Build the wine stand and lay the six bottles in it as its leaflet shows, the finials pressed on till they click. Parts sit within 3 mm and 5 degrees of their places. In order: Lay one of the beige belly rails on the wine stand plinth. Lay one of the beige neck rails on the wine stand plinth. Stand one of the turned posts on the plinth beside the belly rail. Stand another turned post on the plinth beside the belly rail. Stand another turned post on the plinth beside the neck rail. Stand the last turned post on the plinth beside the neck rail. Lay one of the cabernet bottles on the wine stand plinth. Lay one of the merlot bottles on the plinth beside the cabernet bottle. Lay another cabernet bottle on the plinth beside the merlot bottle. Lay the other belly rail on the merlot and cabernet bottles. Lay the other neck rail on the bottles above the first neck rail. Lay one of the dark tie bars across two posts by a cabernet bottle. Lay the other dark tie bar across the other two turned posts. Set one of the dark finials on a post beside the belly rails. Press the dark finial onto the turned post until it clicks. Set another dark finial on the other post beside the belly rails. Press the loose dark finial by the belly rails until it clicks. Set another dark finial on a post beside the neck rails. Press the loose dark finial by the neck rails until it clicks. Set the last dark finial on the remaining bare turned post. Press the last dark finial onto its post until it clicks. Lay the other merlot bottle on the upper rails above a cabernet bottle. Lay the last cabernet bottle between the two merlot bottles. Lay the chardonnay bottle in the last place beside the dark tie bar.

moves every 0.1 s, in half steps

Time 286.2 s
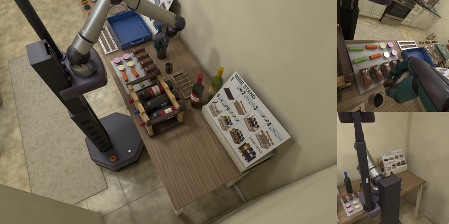C561 R481746498505600497408505538016t516529624i524561626m506560625r490543556l478542551e434646489

R384498404502476504500
R385494402502476504500
R387492402502478504500
R387486402502478502500
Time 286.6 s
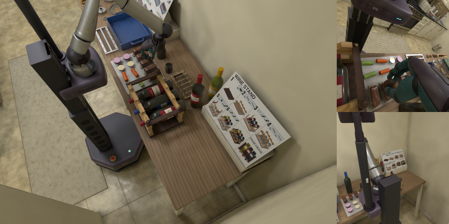C561 R463745482503600499404504526016t516529624i524561626m506560625r490543556l478542551e425635483

R389482402502478504500
R391474402502478504500
R395472400500480504500
R399488401500482504500
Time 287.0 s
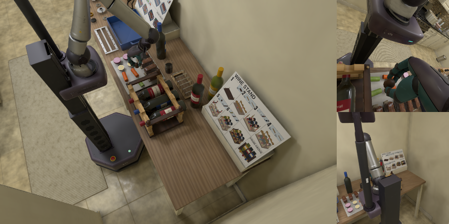C561 R446740466502600501401502515016t516529624i524561626m506560625r490543556l478542551e414626475

R404512405500482504500e464484493
R423554424498486504500e510512525
R445586448498490504500e551536544
R468594470e571550551
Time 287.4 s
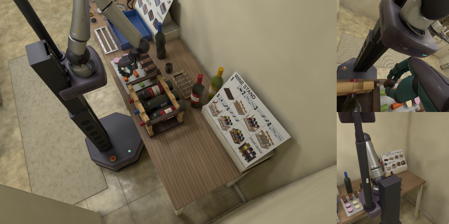C561 R434749454500600500400500507016t516529624i524561626m506560625r490543556l478542551e413626476

R485580483e565550551
R493548491e541536539
R496524496
hold
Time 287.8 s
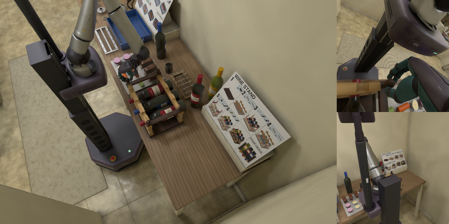C561 R433758453500600500400500507016t516529624i524561626m506560625r490543556l478542551e422633482

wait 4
R498500500
hold
hold
R498508500500498498500
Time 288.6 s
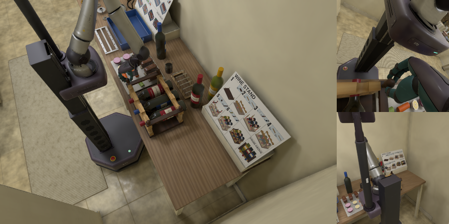C561 R433758453500600500400500507016t516529624i524561626m506560625r490543556l478542551e422633483

R496516502
R496522502
R498522500m499495498
R498518500
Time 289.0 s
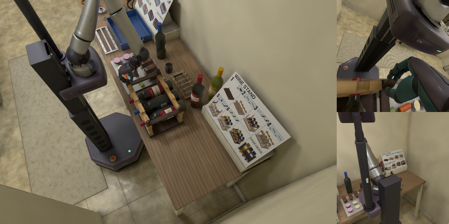C561 R433761454500600500400500506016t516529624i524561626m506560625r490543556l478542551e424635484

R500516498
R498510498
hold
hold
hold
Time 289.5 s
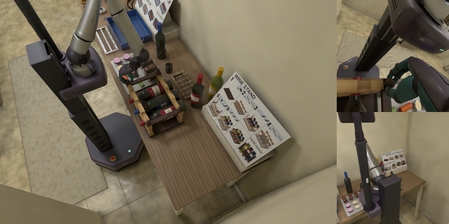C561 R433763454501600500400501506016t516529624i524562626m505560625r490543556l478542551e426636484

R498502498t500507498i499496499m500497499
R498506498t500501500i500499500m500499500
Rt500498500i500502500m500502500
Rt500496500i500504500m500504500
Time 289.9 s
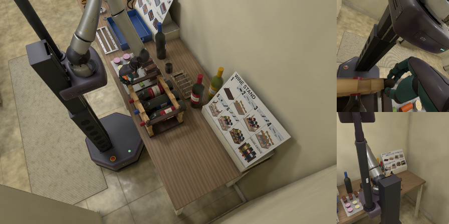C561 R433764454500600500400500506020t516527624i525563626m505561625r490543556l478542551e426637485

Rt500494500i500509500m500509500r500499502l500499501
R498498498i500507500m500508500r500496504l501497503
R498488498t500499500i499503500m501505500r500499505l500499504
R500478498r500499503l501499503
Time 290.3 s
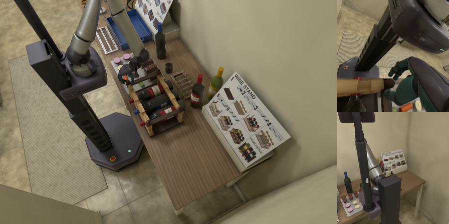C561 R433763454500600500400500506032t516523624i524570626m506569625r490541560l478540554e426637485

R510466501t499501500r500501504l501499505
R520460503r500501504l501499504
R528468506r500501503l500500503
R528480506r500500502
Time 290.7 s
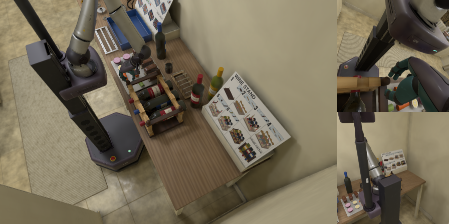C561 R436757455501600500400501506031t515523624i524570626m506570625r490542564l479539559e422634483

R520494503l500500501
R510506501r500499501
R502514498
R498518498r500499501
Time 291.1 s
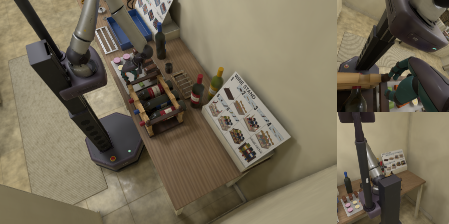C561 R438758455500600500400500506031t515523624i523569626m506570625r490541566l478539559e423635484

R498518498
R500522498
hold
hold
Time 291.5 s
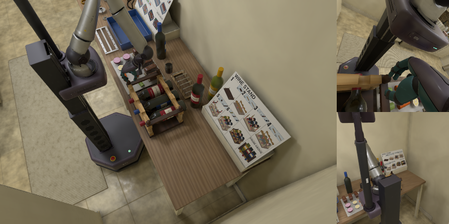C561 R438760455499600499400499506032t515523624i523570625m506570625r490540566l478539559e425636485

hold
hold
R502500498
R502492498i501500500
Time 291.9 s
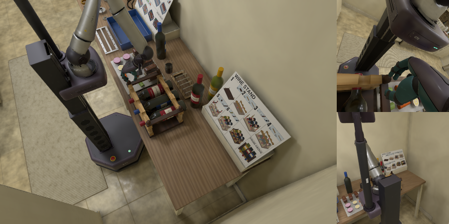C561 R438759455499600499400499506032t515523624i524571626m506570625r490540566l478539559e425636485

R502482498
R500478498i500499500
R498482498i500498500
hold
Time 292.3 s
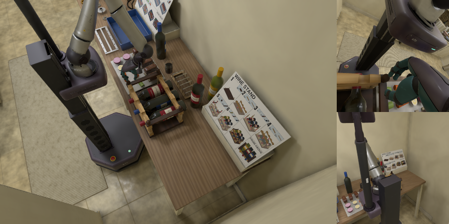C561 R438757455500600500400500506031t515523624i524570626m506570625r490540566l478539559e423634484

hold
R498498498i499500500
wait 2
R498486498
R498472498
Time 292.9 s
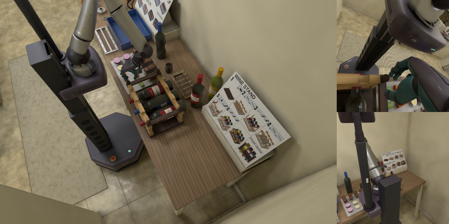C561 R438756455500600500400500506031t515523624i523569626m506570625r490540566l478539559e422633483

R498462498
R498460498
R498472498
hold
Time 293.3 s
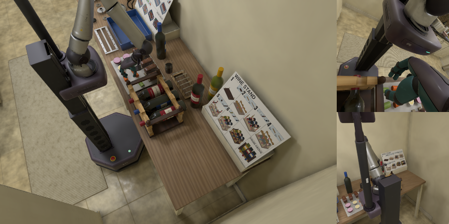C561 R438750455501600500400501506031t515523624i523569626m506570625r490540566l478539559e417630481

R498494498
hold
hold
hold
Rt500499500i500502500
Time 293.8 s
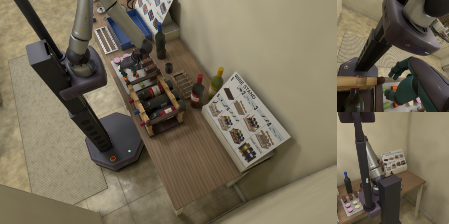C561 R438749455500600500400500506031t515523624i523569626m506570625r490540566l478539559e416630481

Rt500492501i500511502m500506501r500499505l501500501
Rt500479502i499524502m499518502r499501525l501498514
Rt500471499i498527499m498524502r496527550l499510538
Rt500474497i498522496m498524500r497558547l494542546
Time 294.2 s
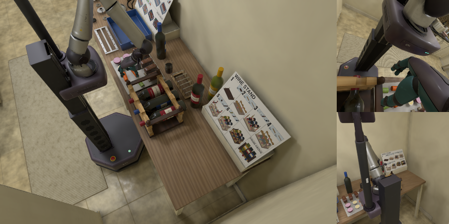C561 R438749455500600500400500506080t515499625i522596627m505591628r488553610l479542590e416630481

Ri499513497m499519498r499557525l492562526
Rr501538503l495549503
Rr501517498l499523494
Rl500507497
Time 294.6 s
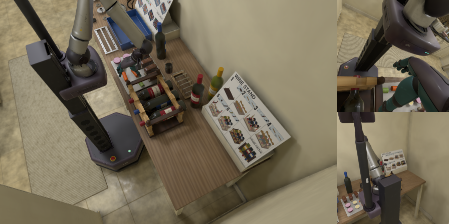C561 R438749455500600500400500506096t515488623i521606624m504606625r488605622l472600604e416630481

R502490502500502500500t501503501i500495502m499500500r500499500
R509474509500504500500t501514503i499490503m500496500
R528460524496512502500t500507502i499495502m500497500
R555454548492524505500t500499500i500501500
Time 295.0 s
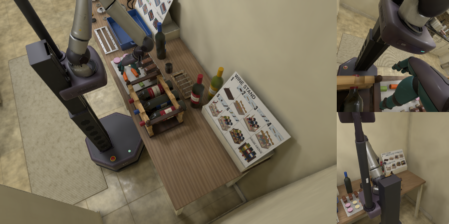C561 R441745457500600499400500510089t515496625i521598627m504603625r488603622l472602604e415629481

R579460570487536509500i500504499
R592470585485542509500t500496499
R598482589485544509500
R598492587485546509500
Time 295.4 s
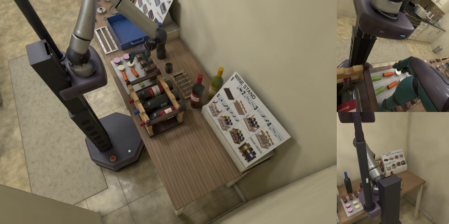C561 R456740471493599491406497533096t515491624i521602625m504603625r488603622l472602604e420634487

R596500585487546509500
R595504581487546509500
R593510579489546509500
R591514577491548509500
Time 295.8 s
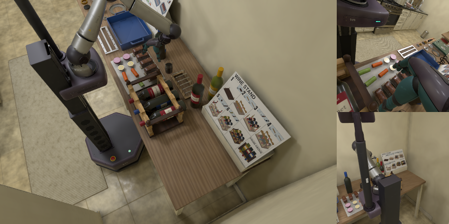C561 R471741484485598486418495557096t515491624i521602625m504603625r488603622l472602604e430644492

R587518572493548510500
R585522570493548510500
R581526568493548510500
R577532570493548512500
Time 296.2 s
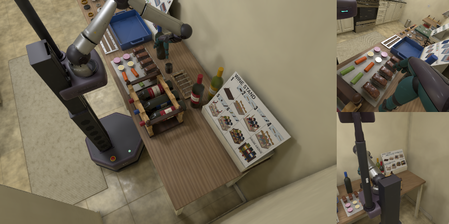C561 R485744496475596486436494577096t515491624i521602625m504603625r488603622l472602604e440656494

R571536571493548514500
R565538573493546516500
R557540574493544520500
R551542578492542522500
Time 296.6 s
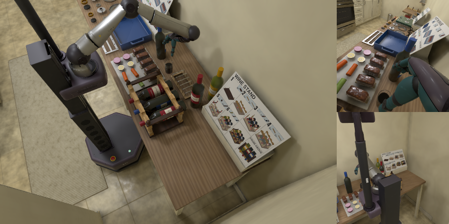C561 R495751509462592489458493591096t515491624i521602625m504603625r488603622l472602604e449668493

R543546579492542526500
R537548579492540528500
R529550578494540530500
R523552578494538530500
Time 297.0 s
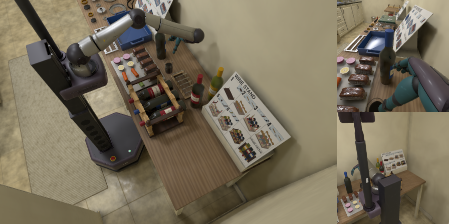C561 R501758523446584495480493598096t515491624i521602625m504603625r488603622l472602604e455683491

R518554579494538532500
R512556581494538532500
R502558580494538534500
R488562581494536532500
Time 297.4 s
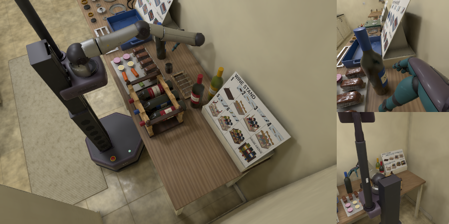C561 R502767537431573504502496600096t515491624i521602625m504603625r488603622l472602604e459699489

R473560570494532528500
R460550553497522520500
R462534531497514512500
R473516514
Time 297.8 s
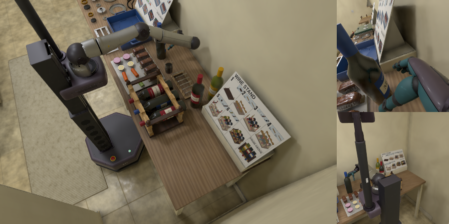C561 R496775546424564511514500599096t515491624i521602625m504603625r488603622l472602604e458704492

hold
hold
R498500498
hold
R496500498
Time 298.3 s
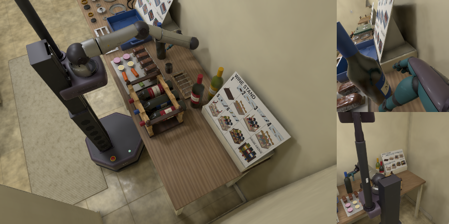C561 R496775546424564512515500599096t515491624i521602625m504603625r488603622l472602604e457703494

R486506499
R470512500
R452520503
R440524504
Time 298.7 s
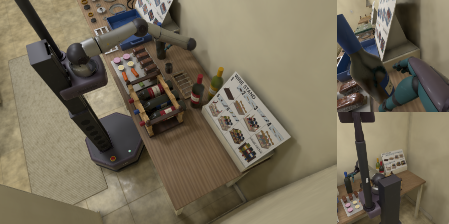C561 R491777547424564512515500599096t515491624i521602625m504603625r488603622l472602604e456700496

R439522506
R444520504e480470523
R452516505e485476517
R460512501
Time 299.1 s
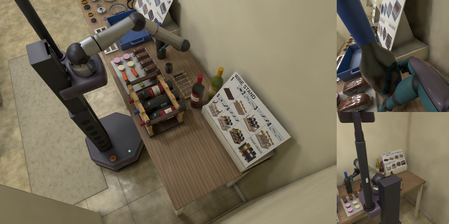C561 R482781548424564512515500599096t515491624i521602625m504603625r488603622l472602604e452695501

R474506500
hold
hold
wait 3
Rt500505500i500497500m500495500r500496500l500498501
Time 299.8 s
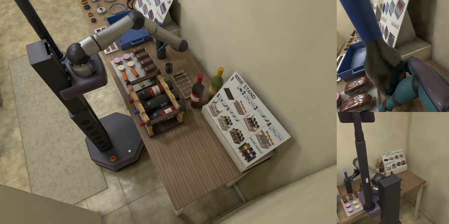C561 R480782548424564512515500599096t515491624i521602625m504603625r488603622l472602604e451693502

hold
Rt500505500i500496500m500495500r500496500
Rt500505500i500496500m500495500r500496500
Rt500505500i500496500m500495500r500496500
